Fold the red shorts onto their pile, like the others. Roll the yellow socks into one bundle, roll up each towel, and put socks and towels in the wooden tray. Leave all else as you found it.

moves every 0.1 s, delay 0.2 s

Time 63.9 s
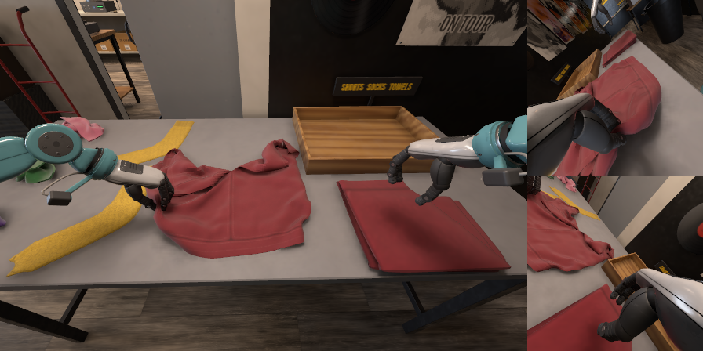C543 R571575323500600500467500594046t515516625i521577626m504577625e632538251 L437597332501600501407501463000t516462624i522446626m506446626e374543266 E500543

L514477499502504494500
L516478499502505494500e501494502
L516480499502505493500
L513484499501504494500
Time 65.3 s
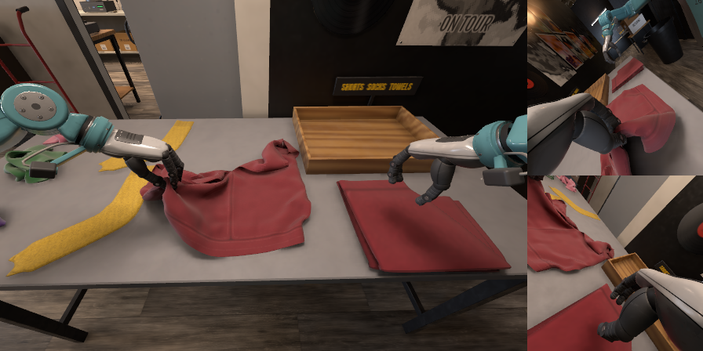C543 R571575323500600500466500594046t515516625i521577626m504577625e632538251 L448580331517598504405517474000t516461624i522446626m506446626e375541268 E500543

L525484499502499495500
L527484499502499495500
L529486499501498495500e506494508
L530488499501498494500e507494509
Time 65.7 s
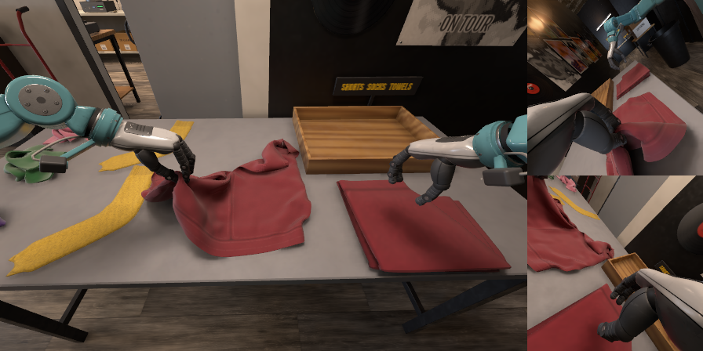C543 R571575323500600500467500594046t515516625i521577626m504577625e632538251 L458574331523597506406523474000t516461624i522446626m506446626e376540271 E500543

L531491499502498494500
L531495499502498495500
L532497499502498495500
L532501499502498494500
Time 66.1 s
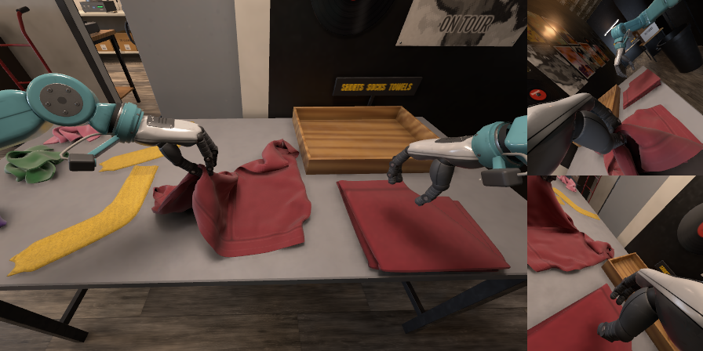C543 R571576323500600500467500594046t515516625i521577626m504577625e632539251 L471570331530595509409531471000t516461624i522446626m506446626e380538275 E500543

L532504500502498494500e512499513
L532507500502498495500e512498513
L531508499502498495500e513499513
L531510499502498495500e517499515
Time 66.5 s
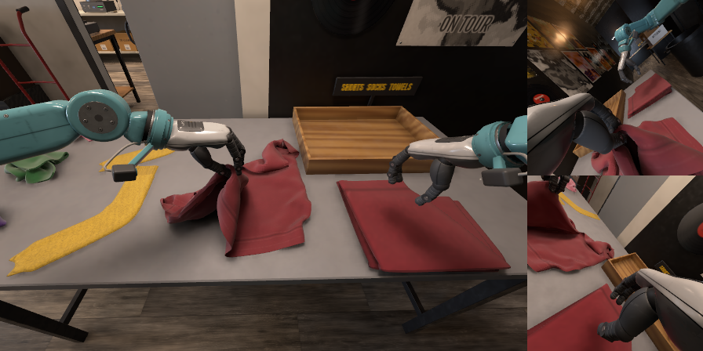C543 R571576323500600500467500594046t515516625i521577626m504577625e632539251 L487571331538592513414540469000t516461624i522446626m506446626e386537282 E500543

L530511500502498495500e518499515
L530513500502498496500
L529513500502498496500
L529515499502498495500
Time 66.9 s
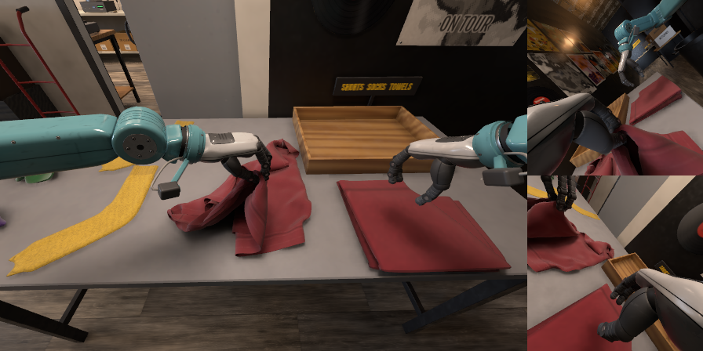C543 R571575323500600500467500594046t515516625i521577626m504577625e632538251 L499575331543589516417546468000t516461624i522446626m506446626e392537287 E500543

L527517500502498495500
L525520501502498496500
L523522501501498497500
L522524500501498497500
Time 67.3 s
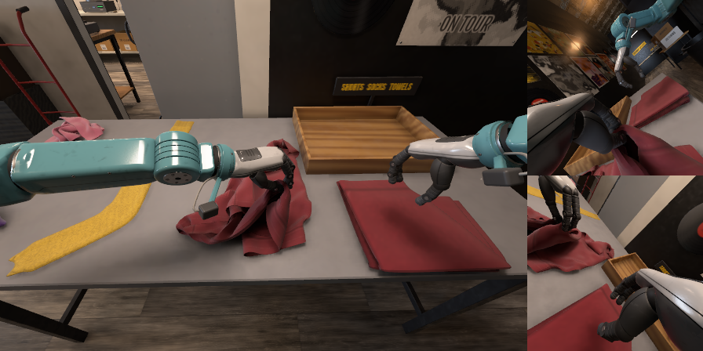C543 R571575323500600500467500594046t515516625i521577626m504577625e632538251 L513583331548585519421552467000t516461624i522446626m506446626e402549293 E500543

L520526501502498497500
L518528500502498497500
L516528500501498498500
L512523500501499499500
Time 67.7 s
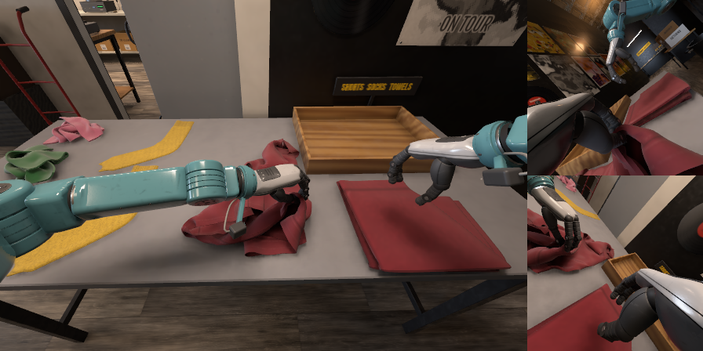C543 R571575323500600500466500594046t515516625i521577626m504577625e632538251 L521593331551583522424555466000t516461624i522446626m506446626e407562294 E500543

L508516500501499499500
L504509500
hold
L501500500
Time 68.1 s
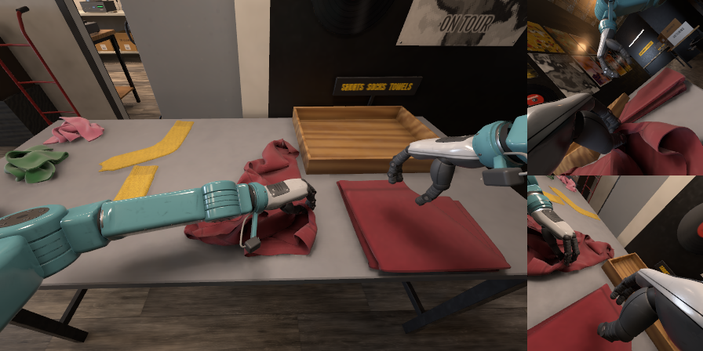C543 R571575323500600500466500594046t515516625i521577626m504577625e632538251 L526602331552582524425557465000t516461624i522446626m506446626e413573292 E500543

hold
hold
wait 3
Lt503471486i498518490m499510494
Lt501489495i499503497m498497498
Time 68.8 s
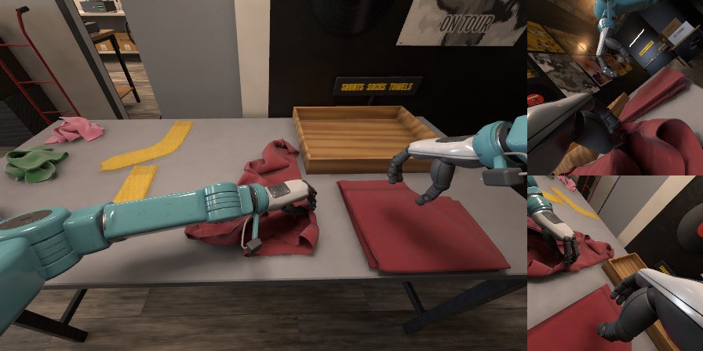C543 R571575323500600500467500594046t515516625i521577626m504577625e632538251 L526602331552582524425557465000t516461624i522446626m506446626e413574292 E500543

Lt500516501i501483500m498481500
Lt500531501i501473500m499475501
Lt500534500i501472500m499479500
Lt499519500i500484500m500485500
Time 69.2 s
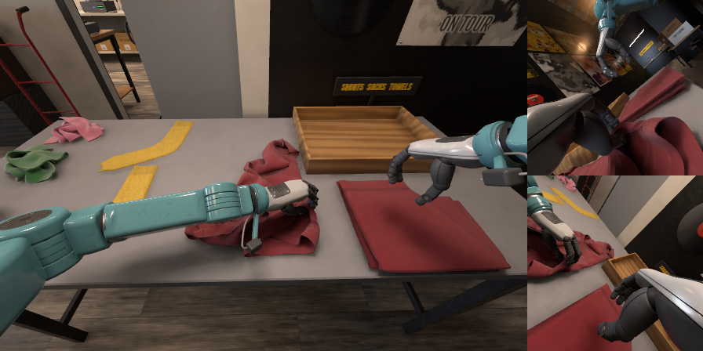C543 R571575323500600500467500594046t515516625i521577626m504577625e632538251 L526602331552582524425557465027t516473625i521431626m504430626e413574292 E500543

Lt499506499m500493499
Lm500496500
Li500501500
hold
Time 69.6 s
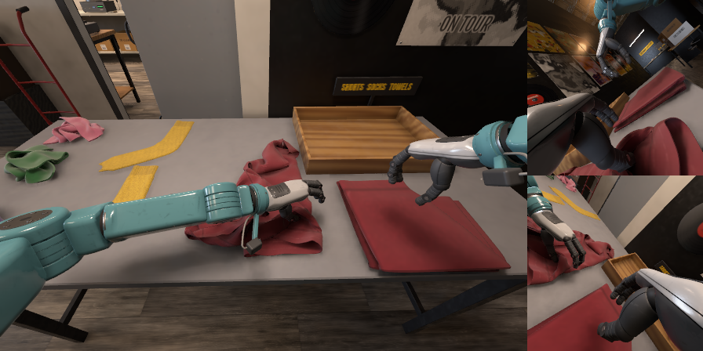C543 R571575323500600500467500594046t515516625i521577626m504577625e632538251 L526602331552582524425557465060t515491624i521416625m504416625e413574292 E500543

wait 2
L500494499499501502500
L500487497498501505500
L501480495496502508500
L502476492495504510500
L502477490495505511500
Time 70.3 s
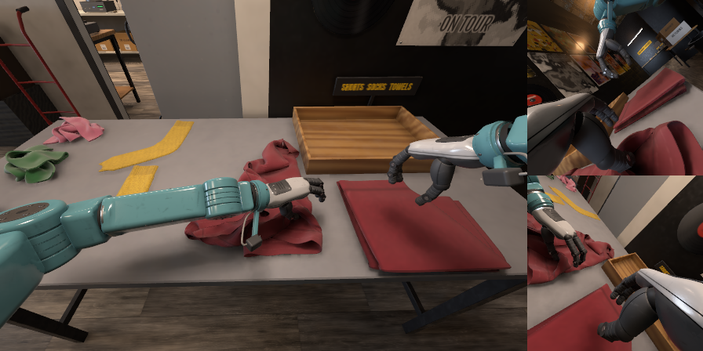C543 R571575323500600500466500594046t515516625i521577626m504577625e632539251 L526598330548585521422553465060t515491624i521416625m504416625e414566295 E500543

L500482489496505512500
L499485487496506512500e509457508
L498487485496507511500
L497489484496507511500
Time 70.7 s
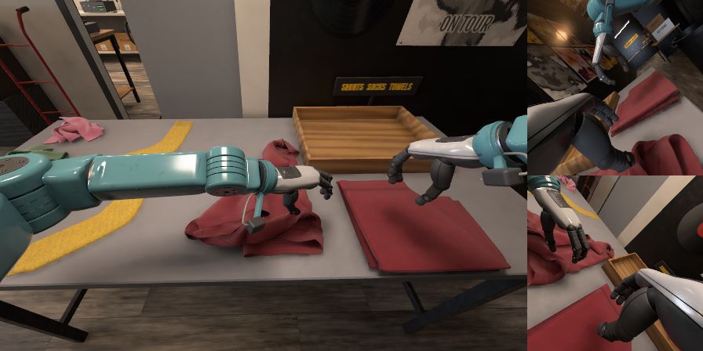C543 R571576323500600500467500594046t515516625i521577626m504577625e632538251 L526590325534593513413537468060t515491624i521416625m504416625e417547300 E500543

L497492483497508510500
L497495486497507508500
L497498490498505505500
L498499495499503503500
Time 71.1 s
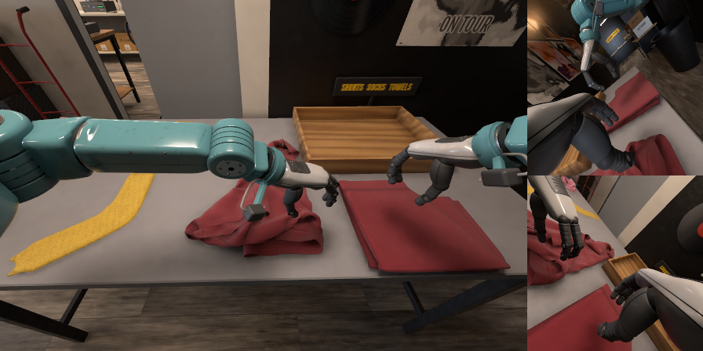C543 R571576323500600500467500594046t515516625i521577626m504577625e632539251 L524586319522597506406523475060t515491624i521416625m504416625e419539301 E500543

hold
hold
hold
L504504499500502502500t500494500i500505500m500506500
